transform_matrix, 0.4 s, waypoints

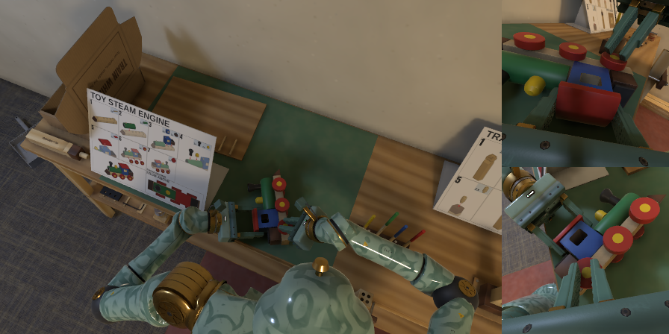R 406 152 93, 4 64 -77, 100 -5 1, 16. L 392 235 37, 54 -79 -28, -83 -56 0, 67. Base. Camera 56 59 1131, 40 23 -89, 48 -88 -1
right matrix: 0.027 0.999 0.038 0.406 0.768 -0.045 0.639 0.152 0.640 0.012 -0.768 0.093; gripper: 0.016
left matrix: 0.158 -0.826 0.542 0.392 -0.232 -0.564 -0.792 0.235 0.960 -0.001 -0.281 0.037; gripper: 0.067
base: 0.000 0.000 0.000

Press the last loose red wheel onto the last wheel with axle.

right matrix: 0.027 0.999 0.039 0.406 0.774 -0.046 0.632 0.152 0.633 0.013 -0.774 0.097
left matrix: 0.154 -0.825 0.544 0.393 -0.233 -0.565 -0.792 0.235 0.960 -0.005 -0.279 0.037; gripper: 0.057
